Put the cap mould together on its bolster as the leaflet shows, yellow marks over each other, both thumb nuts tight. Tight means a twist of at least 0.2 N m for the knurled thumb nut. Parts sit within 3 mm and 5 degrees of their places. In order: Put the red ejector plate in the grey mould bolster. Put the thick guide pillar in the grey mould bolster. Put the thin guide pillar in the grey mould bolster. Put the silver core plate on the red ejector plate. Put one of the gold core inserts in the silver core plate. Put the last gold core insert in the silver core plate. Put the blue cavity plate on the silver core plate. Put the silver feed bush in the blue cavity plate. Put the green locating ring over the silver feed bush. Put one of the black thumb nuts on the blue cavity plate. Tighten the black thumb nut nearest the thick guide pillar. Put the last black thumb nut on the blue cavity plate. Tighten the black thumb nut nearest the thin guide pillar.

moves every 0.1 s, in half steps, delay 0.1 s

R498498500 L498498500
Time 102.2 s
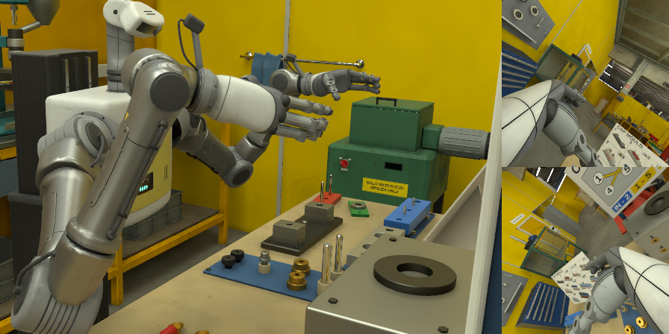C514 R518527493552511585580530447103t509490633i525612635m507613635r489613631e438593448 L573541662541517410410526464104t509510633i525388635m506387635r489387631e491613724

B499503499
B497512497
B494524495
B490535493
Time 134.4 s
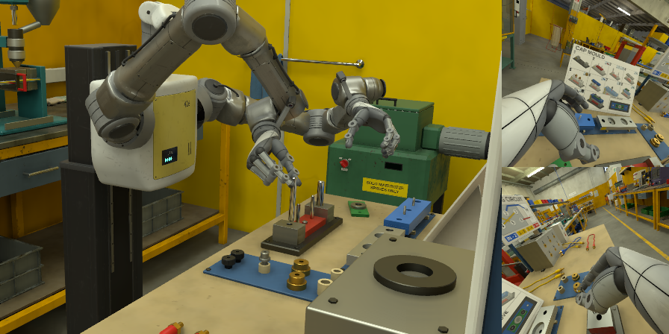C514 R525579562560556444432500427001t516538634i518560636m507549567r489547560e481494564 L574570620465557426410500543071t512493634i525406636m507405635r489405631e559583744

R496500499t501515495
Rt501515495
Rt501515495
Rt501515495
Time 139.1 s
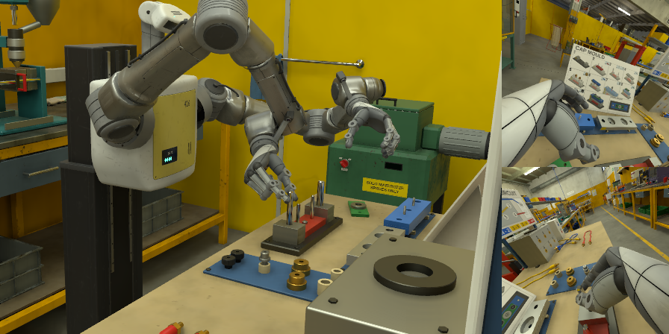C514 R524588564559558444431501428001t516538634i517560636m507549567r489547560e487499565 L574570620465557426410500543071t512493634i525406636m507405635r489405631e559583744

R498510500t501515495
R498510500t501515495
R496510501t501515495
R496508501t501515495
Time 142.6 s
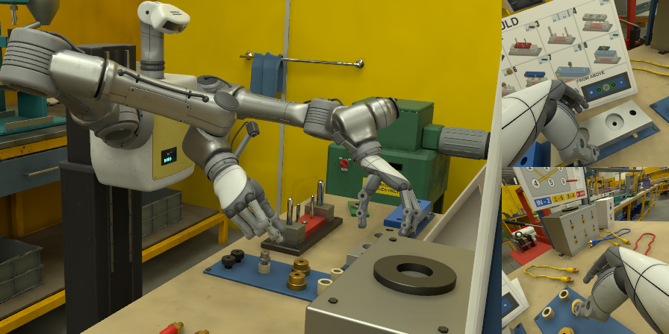C514 R517589512570571492488501401023t514523634i516579635m507547580r489543571e409519522 L573599554485595473413501549071t512493634i525406636m507405635r489405631e554564667

hold
hold
hold
L496506499
L493516494502500500500
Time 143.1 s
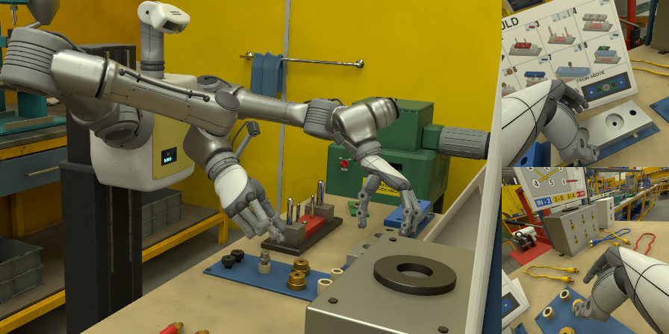C514 R518589512570571492488501401023t514523634i516579635m507547580r489543571e410518522 L573599554485595473413501549071t512493634i525406636m507405635r489405631e554564668

L490524490
L488526489
L489524492
L493518494
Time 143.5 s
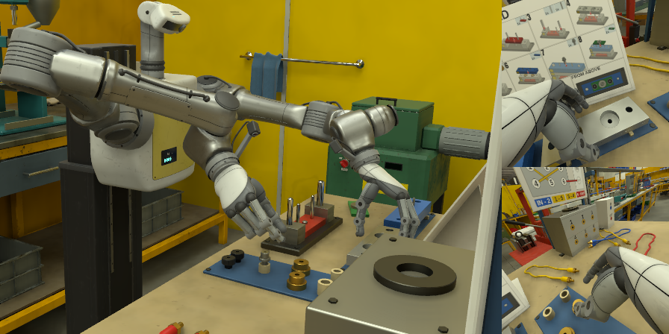C514 R518589512570571492488501401023t514523634i516579635m507547580r489543571e410518522 L571604551485595474413500549071t512493634i525406636m507405635r489405631e552565665

hold
L498500502
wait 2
Lt501495500i500503500m500504500r500503500
Lt501492501i500507500m500507500r500507500
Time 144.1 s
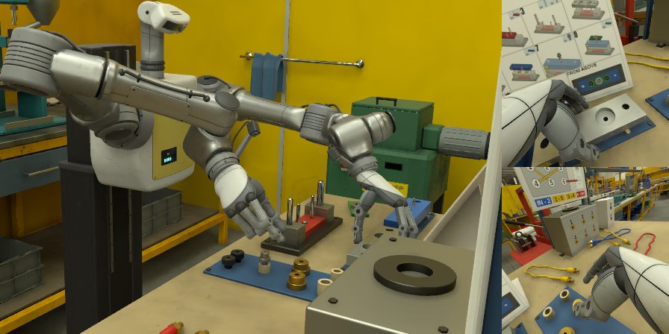C514 R518589512570571492488501401023t514523634i516579635m507547580r489543571e410518522 L570606550485595474413500549071t512493634i525406636m507405635r489405631e551567664

Lt502489501i500510500m500510500r500510500
Lt502490500i500511500m500511500r500511500
Lt500497500i499500500m500499500r500504500
Lt501484497i499505499m500500499r500503499
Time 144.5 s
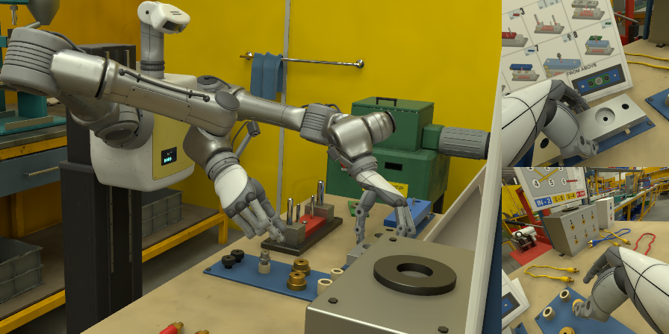C514 R518589512570571492488501401023t514523634i516579635m507547580r489543571e410518522 L570606550485595474413500549055t513486634i525415636m507414636r489414632e551567664

Lt502468493i498513498m500505498
Lt503461490i499519497m500509498r500506499
L500490502t503464490i499520496
L500480502t504460489i499525495m499514498
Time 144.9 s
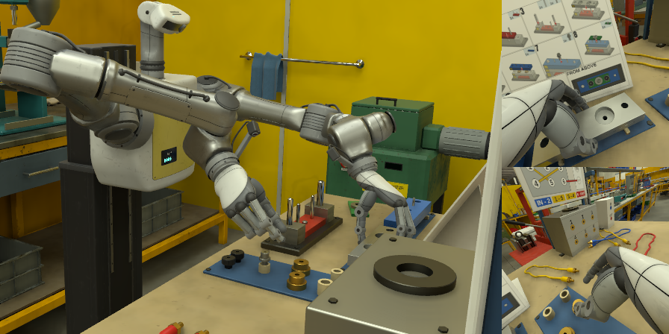C514 R518589512570571492488501401023t514523634i516579635m507547580r489543571e410518522 L570606550485595474413500549052t513483634i524414635m507414635r489414631e551567664

L494462507t503461488m499514497r500507499
L485446515t503461489i498524495
L470430528t503463490i498521496m500511498
L452424543t502467492i499519497m500510498r500506499
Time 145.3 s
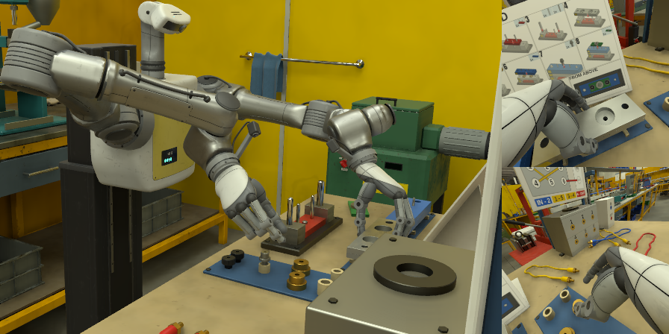C514 R518589512570571492488501401023t514523634i516579635m507547580r489543571e410518522 L569601551485595473413500549052t513483634i525415635m506415635r489415631e552563665

L437424556t502470493i499517497m500509498r500505500e521476535
L427432567t502472494i499516497m500508498
L422440572t501474494i499515497r500504500
L420448573t501475495i499514498m500507499r500505499
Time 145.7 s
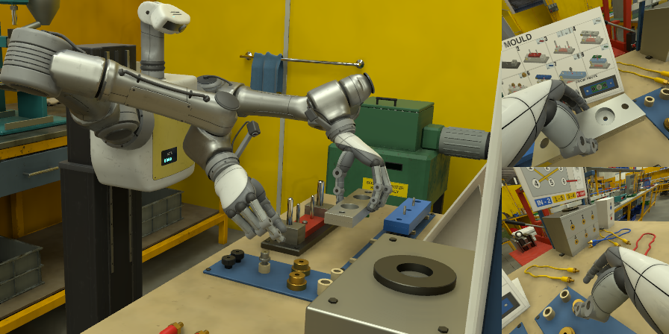C514 R518589512570571492488501401023t514523634i516579635m507547580r489543571e410518522 L559588560486595473413501549052t513483634i525415636m507415635r489415631e557558673

L422458572502500502500t501475495
L427472565t501472494i499515497m500508498
L442490553t502470493i499516497e505500513
L462506535t502469493i499517497m500509498e503514505
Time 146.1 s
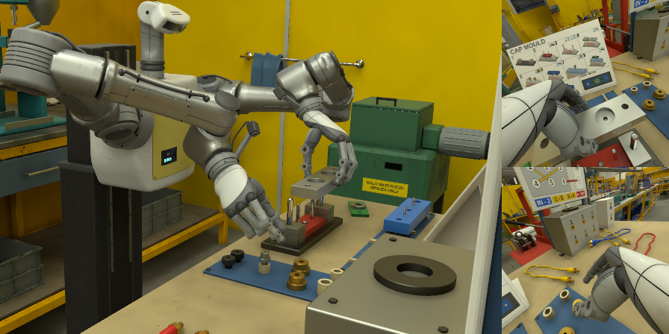C514 R518589512570571492488501401023t514523634i516579635m507547580r489543571e410518522 L541579576486595472412501548053t513484634i524415635m507415635r489415631e560553680

L479512520t502467492i499517497e502516502
Lt502467492e500504500
L497500505t502468492
Lt502468492
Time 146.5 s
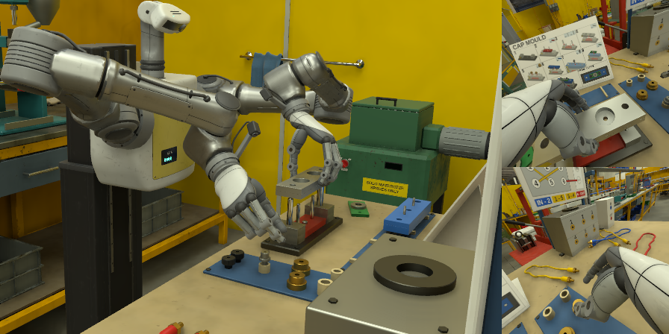C514 R518589512570571492488501401023t514523634i516579635m507547580r489543571e410518522 L536581580485595473412500548052t513484634i524416635m507415635r489415631e560555682

Lt502468493
Lt501468493
L497498505500502500500t501468493
L497502505t501469493i499516497
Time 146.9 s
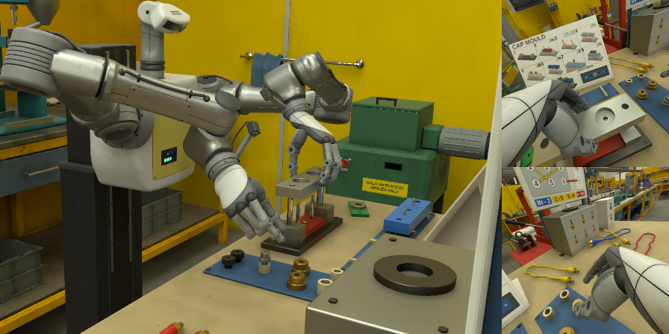C514 R518589512570571492488501401023t514523634i516579635m507547580r489543571e410518522 L536581580485595473413500549052t513484634i525416635m507415635r489415631e560555682

L497504505500502498500t501470493
L499506504t501471493
L499506504t501471493m499508498
L499506504t501471493
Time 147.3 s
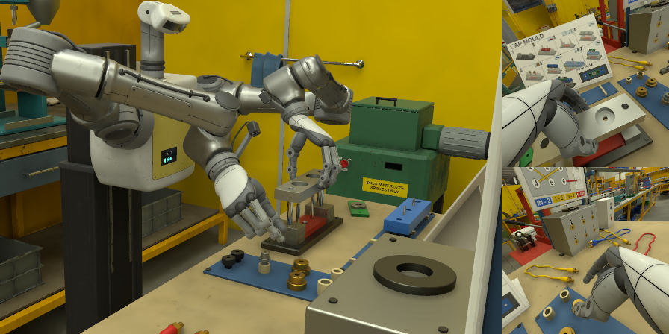C514 R518589512570571492488501401023t514523634i516579635m507547580r489543571e410518522 L536583580485595474413500550052t513484634i525416635m507415635r489415631e561555682

L499506504t501470493
L497506504t501469493
L497506504t501469493
L499506504t501469493
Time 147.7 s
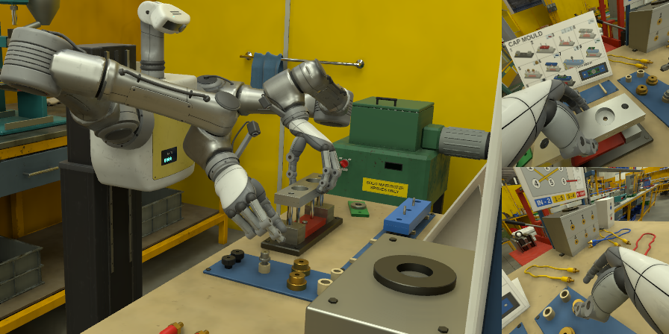C514 R518589512570571492488501401023t514523634i516579635m507547580r489543571e410518522 L535586581485595474413500550052t513484634i524416635m506415635r488415631e561557682

L499506504t501469493
L499506504t501470493
L500506502t500470493
L500506502t500470493
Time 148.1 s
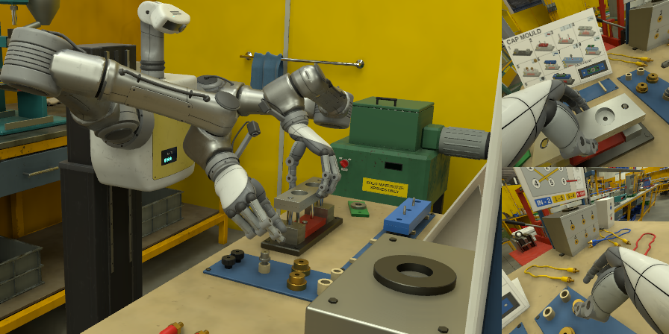C514 R518589512570571492488501401023t514523634i516579635m507547580r489543571e410518522 L536588581485595474413500550052t513484634i524416635m506415635r488415631e561558682

L499506504t500469493
L499506504t500469493
L499508504t500469493
L497506504t500469493
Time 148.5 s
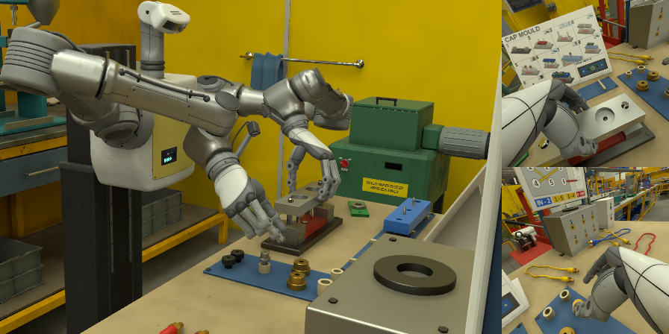C514 R518589512570571492488501401023t514523634i516579635m507547580r489543571e410518522 L536591581485595474413500550052t513484634i524416635m506415635r488415631e561560683

L499506504t500469493
L499506504t500470493
L499506504t500470493
L499506504t500470493m500508498
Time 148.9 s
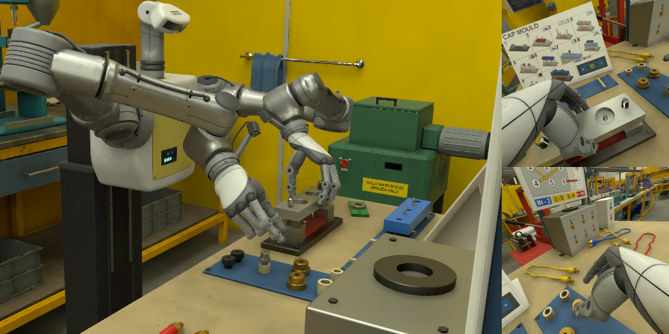C514 R518589512570571492488501401023t514523634i516579635m507547580r489543571e410518522 L536593581485595474413500550052t513484634i524416635m506415635r488415631e561561683

L500506502t500469493
L498506502t500469493
L497506504t499469493
L499506504t499469493
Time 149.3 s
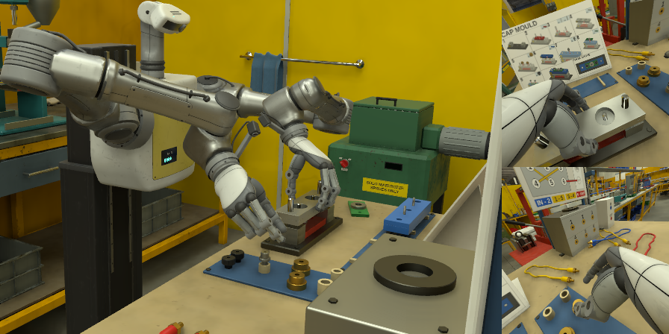C514 R518589512570571492488501401023t514523634i516579635m507547580r489543571e410518522 L536596580485595474413500550052t513484634i524416635m506415635r488415631e561562683

L499504504t499470493
Lt499470493
Lt499470493
Lt499469493m500509498
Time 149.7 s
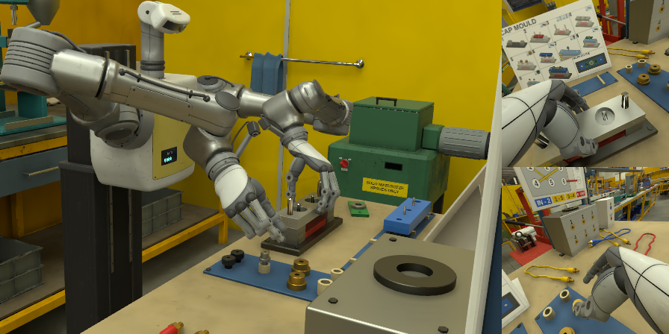C514 R518589512570571492488501401023t514523634i516579635m507547580r489543571e410518522 L536597581485595474413500550052t513484634i524416635m506415635r488415631e561563683

Lt499469493
R501504504500508502500 L500500502t499484498i500508499m500504499r500502500
R503518507499520504500 Lt500500499i500501500m499500500r500501500
R509534508501532506500 Lt500501500i500499500m500499500r500499500
R512546509502542511500 Lr500499500
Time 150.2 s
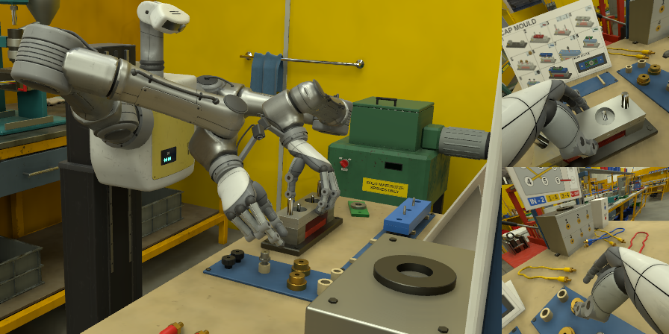C514 R518591513568572486479500402023t514523634i516579635m507547580r489543571e415517522 L536597580485595474413500550055t513486634i525415635m506414635r488415631e561563683

R511548508502544511500 L499498504t500500501i500499500m500499500r500498500
R509542508503534507500 L499496504t500501500i500499500m500498500
R503528507501522504500 L497488504t499504500i500495500m500495500r500495500
R499512504 L496474501t499507499i500492500m500492500r500492500e499496496
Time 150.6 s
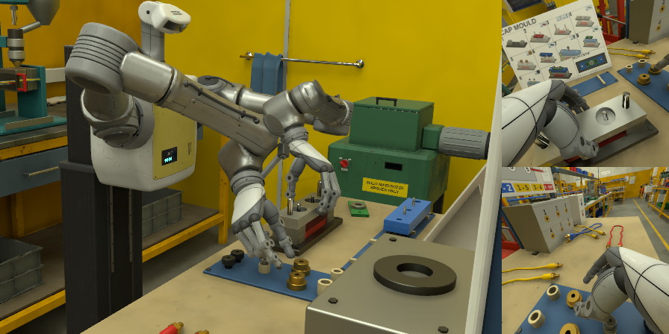C514 R520601513557576470454501411023t514523634i516579635m507547580r489543571e437516523 L536597581485595474413500550058t512488634i525413635m506413635r488413631e561563683

L505458505i500492500m500493500
L519446508498500502500t500503500i500496500m500496500
L550444516m500499500
L584452528495500503500t500499500
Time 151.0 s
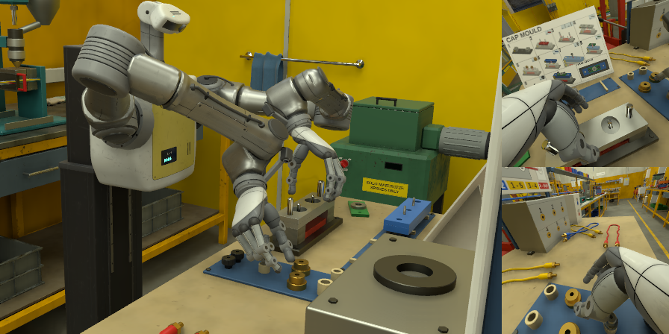C514 R520602513556577469451500413023t514523634i516579635m507547580r489543571e440517523 L538588581485595473413500550072t511494634i525405635m506405635r488406631e561560684

L611468537493500505500t500499500
L622484543491500506500e518524579
L623498546491500504500e513536574
L621508545491498504500
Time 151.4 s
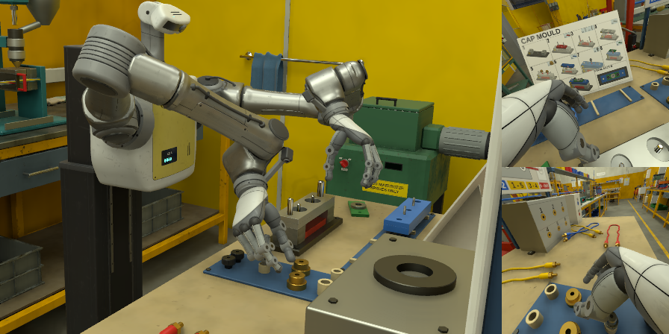C514 R520602513556577469452500413023t514523634i516579635m507547580r489543571e440517523 L562583589482593469413500550071t512493634i525405635m506405635r488405631e565560698

L619514549491498504500
L616520552489498504500
L608524553489498504500
L596526548491498504500
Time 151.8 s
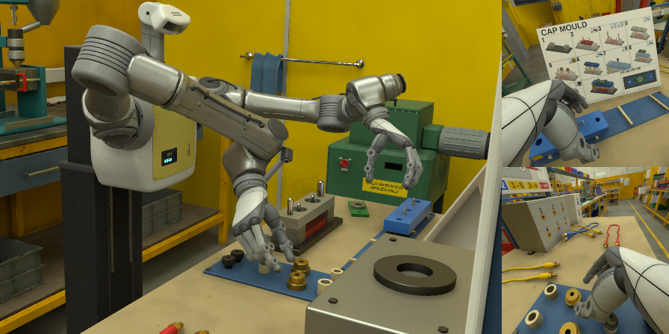C514 R520602513556577469452500413023t514523634i516579635m507547580r489543571e440517523 L587586599479590463413500549071t512493634i525405635m506405635r488405631e566566712

L575524540
L553524529496500501500
L529516516
L511508508
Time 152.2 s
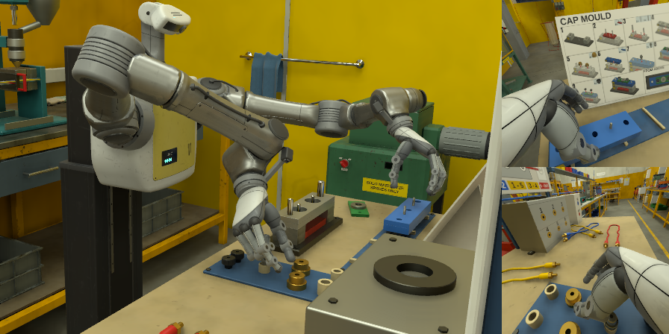C514 R520602513556577469452500413023t514523634i516579635m507547580r489543571e440517523 L601592606477588460413500549071t512493634i525405635m506405635r488405631e566571719

hold
hold
hold
hold
R511506494
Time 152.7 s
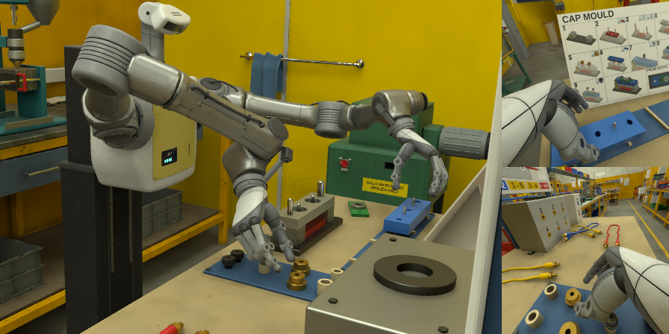C514 R520602513556577469452500413023t514523634i516579635m507547580r489543571e440517523 L602592606477588459413500549071t512493634i525405635m506405635r488405631e566572720

R523514488e532506503
R526518485e536508503
R521516488
R511508494
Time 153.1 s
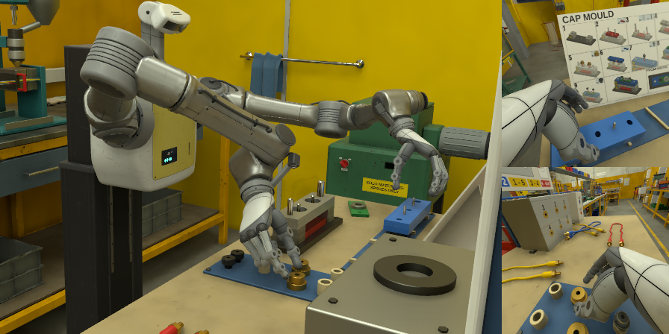C514 R524605511556577469451500413023t514523634i516579635m507547580r489543571e444518524 L602592606477588459413500549071t512493634i525405635m506405635r488405631e566572720

hold
hold
hold
Rt500502500i500499500 L500498502
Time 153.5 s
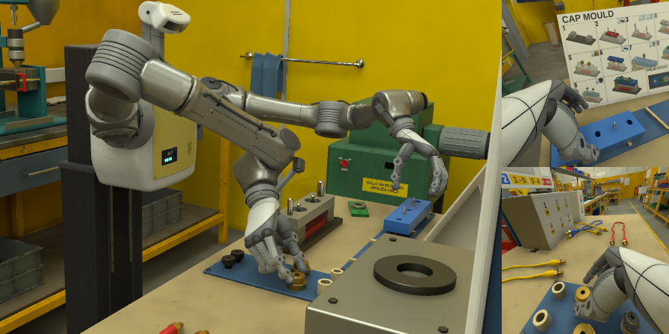C514 R525606510556577469451500413023t514523634i516579635m507547580r489543571e446519524 L602592606477588459413500549071t512493634i525405635m506405635r488405631e566572720

R498500502t501505500i500495500
Rt501509500i500492500
R497500504t502510500i500489500
Rt501507500
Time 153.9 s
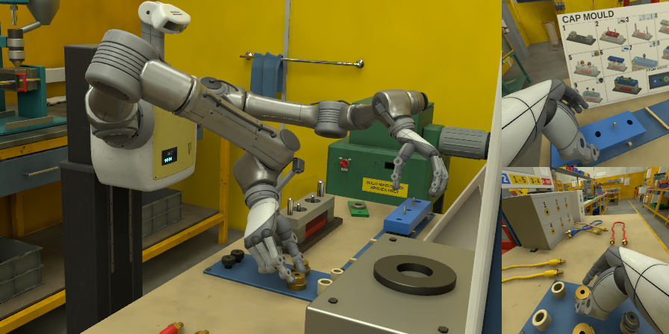C514 R525607510556577469451500413014t515529634i516573635m507547580r489543571e446519524 L602592606477588459413500549071t512493634i525405635m506405635r488405631e566572720

R500498502t500502499i501497499
Rt500507497i501492497m500500497r500500497
Rt501512496i502488496
Rt501512496m500500496r500500497
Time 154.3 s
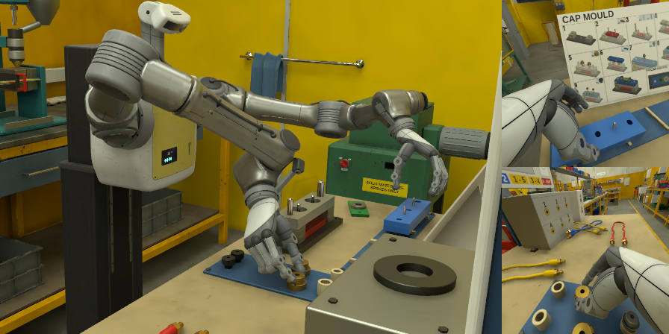C514 R525607510556577469451500413012t515530634i517571635m507547580r489543571e446519524 L602592606477588459413500549071t512493634i525405635m506405635r488405631e566572720

Rt501514497i502487497m500500497r500500497
R500486502t501513497m500500497r500500497
R499472504t501513497m500500497r500500497
R503458517500496500500t501513496i501487496m500500497r500501497
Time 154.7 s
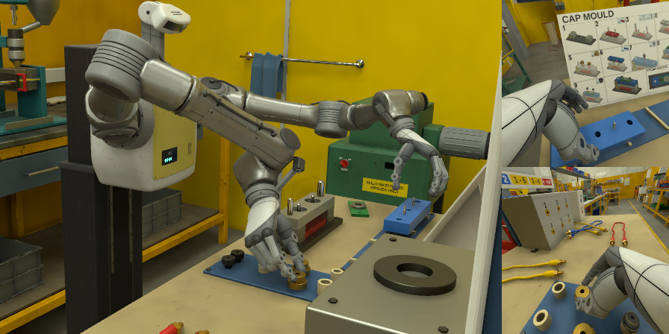C514 R525605510556577469452500413011t515531634i517571635m507547575r489543566e446519524 L602592606477588459413500549071t512493634i525405635m506405635r488405631e566572720

R509450537500490500500t501513496m500500497r500501497
R519444565500482500500t501513496m500500497r500501497
R528446590500476500500t501513496m500500497e520468521
R531450606498472500500t501513496m500501497r500501498e530466524
